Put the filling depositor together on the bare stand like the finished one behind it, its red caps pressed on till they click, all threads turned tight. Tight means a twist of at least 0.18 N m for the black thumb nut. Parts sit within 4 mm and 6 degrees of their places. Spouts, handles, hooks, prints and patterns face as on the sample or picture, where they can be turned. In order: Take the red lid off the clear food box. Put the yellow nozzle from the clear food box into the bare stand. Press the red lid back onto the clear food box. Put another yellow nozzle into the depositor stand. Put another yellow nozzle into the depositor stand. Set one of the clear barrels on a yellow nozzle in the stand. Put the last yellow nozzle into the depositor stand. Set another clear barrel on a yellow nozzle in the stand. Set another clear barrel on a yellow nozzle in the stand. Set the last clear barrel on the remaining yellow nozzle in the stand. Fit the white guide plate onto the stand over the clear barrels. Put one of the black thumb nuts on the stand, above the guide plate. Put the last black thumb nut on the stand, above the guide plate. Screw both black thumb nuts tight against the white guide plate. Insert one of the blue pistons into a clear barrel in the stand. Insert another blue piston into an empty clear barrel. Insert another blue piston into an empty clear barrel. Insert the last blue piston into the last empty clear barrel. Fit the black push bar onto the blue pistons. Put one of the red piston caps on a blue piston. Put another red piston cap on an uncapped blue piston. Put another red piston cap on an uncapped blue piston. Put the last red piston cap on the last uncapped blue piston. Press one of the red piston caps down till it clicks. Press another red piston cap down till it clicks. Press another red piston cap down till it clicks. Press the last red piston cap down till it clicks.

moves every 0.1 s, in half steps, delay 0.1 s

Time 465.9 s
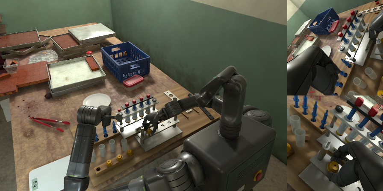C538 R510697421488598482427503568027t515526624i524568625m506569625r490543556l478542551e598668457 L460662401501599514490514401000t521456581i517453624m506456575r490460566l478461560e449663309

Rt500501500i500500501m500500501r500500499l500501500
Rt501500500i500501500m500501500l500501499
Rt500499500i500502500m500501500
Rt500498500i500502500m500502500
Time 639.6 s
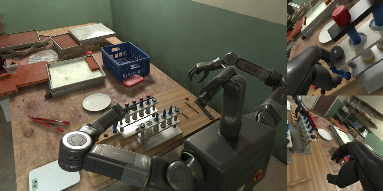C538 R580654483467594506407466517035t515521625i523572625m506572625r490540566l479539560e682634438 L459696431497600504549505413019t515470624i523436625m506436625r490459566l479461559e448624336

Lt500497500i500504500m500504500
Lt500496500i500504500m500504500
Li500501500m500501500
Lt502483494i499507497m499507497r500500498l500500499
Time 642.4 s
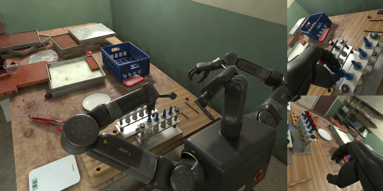C538 R580654483467594506407466516035t515521625i523572625m506572625r490540566l479539560e682634438 L509657420500600505500505400006t514463623i524442625m506442624r490457556l478458550e456603335

Lt503483494i498509497m500508496
L500502496
L501508493504500500500
L503512492t503485494
L500512496t502486495i498509497m500507497
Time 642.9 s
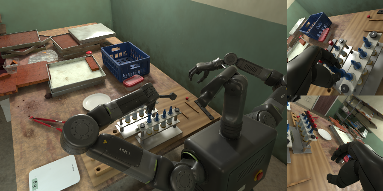C538 R580654483466594506407466517035t515521625i523572625m506572625r490540566l479539560e682634438 L510658420500600506500506400006t515463623i524442625m506442624r490457556l478458550e455604335

L499510498i498508497
L499508498t502487495m500506497
L499506498
hold
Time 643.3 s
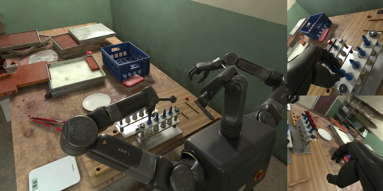C538 R580654483466594506407466517035t515521625i523572625m506572625r490540566l479539560e682634438 L510660420500600507500507400006t515463624i524442625m506442624r490457556l478458550e455605335

Lt502485495i498508497m500507497
Lt503481493i498510496m500508496
Lt503480492m500509496
hold
L498510496t503481493i497510496
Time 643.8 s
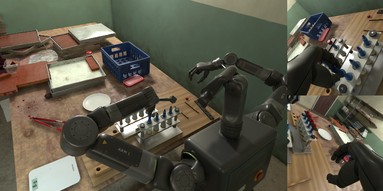C538 R580654483466594506407466517035t515521625i523572625m506572625r490540566l479539560e682634438 L510661420500600507500507400006t515463623i524443625m506442624r490457556l478458550e455605335

L498520496
L498534496
L500546496t502483493i498510496m499508496
L498554496e495516513
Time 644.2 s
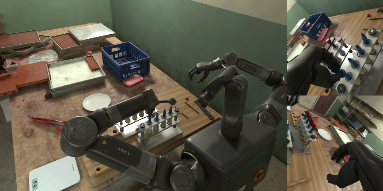C538 R580654483466594506407466516035t515521625i523572625m506572625r490540566l479539560e682634438 L510664420499600508500508400006t515463623i523442625m507442624r490457556l478458550e454606336

L498554496
L498546496t503480492i498510496m500509496
L500540496t504477491i498512495m500510495
L498536496t504476490m500511495
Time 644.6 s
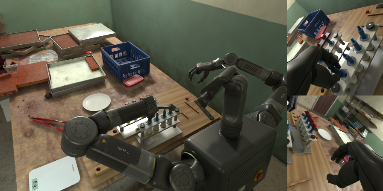C538 R580654483466594506407466516035t515521625i523572625m506572625r490540566l479539560e682634438 L510673420499600508500508400006t514463623i523443624m506442624r490457556l478458550e453609338

L498532496
L500524496t504477490
Lt504478491m499510495
hold
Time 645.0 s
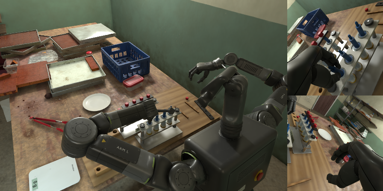C538 R580654483466594506407466516035t515521625i523572625m506572625r490540566l479539560e682634438 L510676420499600508500508400006t514463623i524443624m507442624r490457556l478458550e452612339

Lt504480492i497511496
hold
Ri500502501m500499500
Rt500493501i499510502m499491496
Rt500480501i496522501m499478479
Rt501471499i494527499m500473459
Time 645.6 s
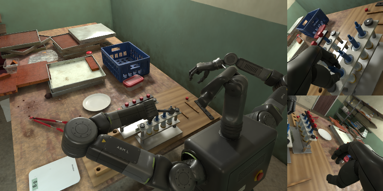C538 R580654483466594506407466517039t514518625i523578627m506566622r490540566l479539560e682634438 L510676420499600508500508400006t514463623i523442625m506442624r490457556l478458550e452612339

Rt501474497i494523497m501482460
Ri495512497m501494476
Rm501500489
hold
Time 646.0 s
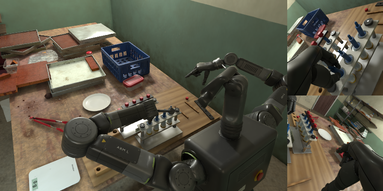C538 R580654483466594506407466516070t515489623i516605624m506543579r490540566l479539560e682634438 L510676420499600508500508400006t514463623i523442625m506442624r490457556l478458550e452612339

Rm500501497
R511514500500494496500t500510502i500495502 L498508496
R529542502499482487500t500516501i500489501 L498502496
R546572506496472482500t500515498i500489501 L498498496t502490497i499506498m500505498
